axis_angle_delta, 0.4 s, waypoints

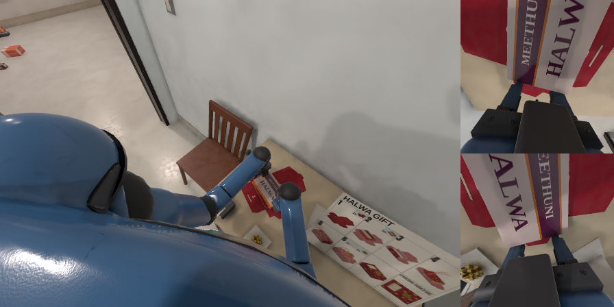R 401 -102 56, 10 -10 -99, 79 -59 14, 56. L 515 47 58, 12 -8 -99, -79 60 -14, 56. Base. Camera 94 29 866, 49 23 -84, 42 -91 0

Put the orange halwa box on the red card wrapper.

right position: 0.3 1.2 -0.6; rotation: 0.12 -0.12 -0.99 5.8; gripper: 5.6
left position: 1.1 -0.4 -0.6; rotation: -0.09 0.02 -1.00 4.9; gripper: 5.6
base: 0.0 0.0 0.0
